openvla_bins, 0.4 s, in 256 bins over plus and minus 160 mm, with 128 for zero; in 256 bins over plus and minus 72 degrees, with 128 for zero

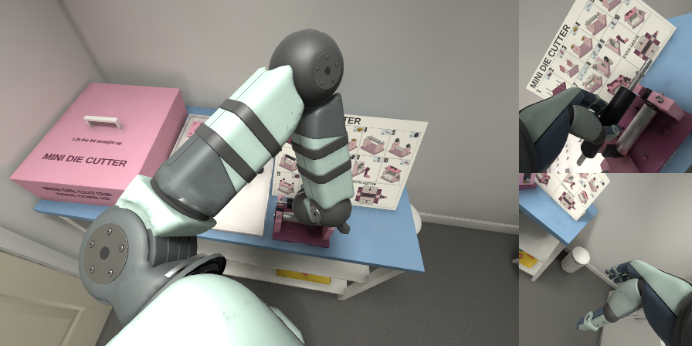R 529 377 348, 2 56 83, 40 -76 51, 81, tips 13 -10 103, 18 89 104, 4 90 105, -10 90 102. L 140 92 673, -1 56 83, -30 79 -53, 22, tips 13 -20 104, 18 -56 105, 3 -54 105, -10 -52 102. Base. Head 43 55. Camera 743, 0 -57 -82

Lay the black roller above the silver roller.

128 128 128 128 128 128 255 128 128 128 128 128 128 128 128 128 128 128 128 126 139 143 126 132 129 23 128 128 128 128 128 128 128 128 128 128 128 128 128 128 128 128 128
